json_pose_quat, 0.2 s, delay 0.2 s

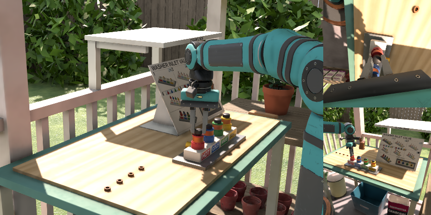R 571 -95 116, -1 0 -100, 65 76 -1, 23. Base. Camera -384 609 517, 83 -49 -27, -51 -86 2
{"arm": {"position": [0.571, -0.095, 0.116], "rotation": [0.004, -0.345, -0.938, 0.001], "gripper": 0.023}, "base": [0.000, 0.000, 0.000]}

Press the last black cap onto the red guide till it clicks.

{"arm": {"position": [0.570, -0.095, 0.100], "gripper": 0.017}}
